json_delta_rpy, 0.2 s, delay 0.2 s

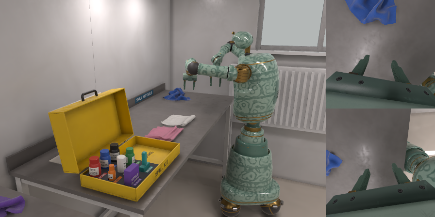R 351 -155 152, 0 0 -100, -98 -19 -1, 62. L 525 11 143, 11 -11 -99, -91 -41 -5, 63. Base. Camera -260 2138 667, 41 -86 -30, -90 -43 -1

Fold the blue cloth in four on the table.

{"right": {"position": {"x": -2.2, "y": -8.4, "z": -1.8}, "rotation": {"roll": 0.0, "pitch": 0.0, "yaw": -0.3}}, "left": {"position": {"x": 16.5, "y": -28.7, "z": -7.0}, "rotation": {"roll": -1.6, "pitch": -0.1, "yaw": 5.2}, "grip": 0.60}}
